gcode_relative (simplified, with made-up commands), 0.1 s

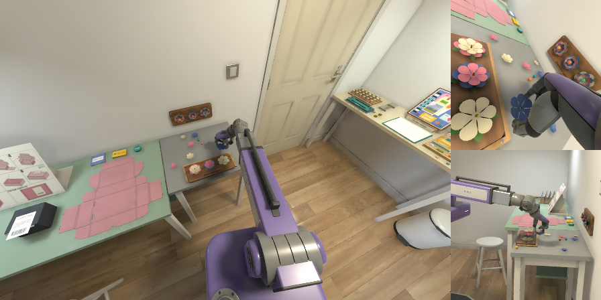R 671 89 81, 1 -1 -100, 57 82 0, 28, tips 15 13 122, 15 76 123, 6 35 84, -9 31 77, -18 32 69. Base. Camera 32 159 816, 63 -10 -77, -15 -99 0

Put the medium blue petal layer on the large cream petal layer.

G91 G1 X-13.9 Y2.6 Z-0.3 A0.0 B0.0 C3.7 S26.1
M100 (thumb) -1.1 0.3 0.2
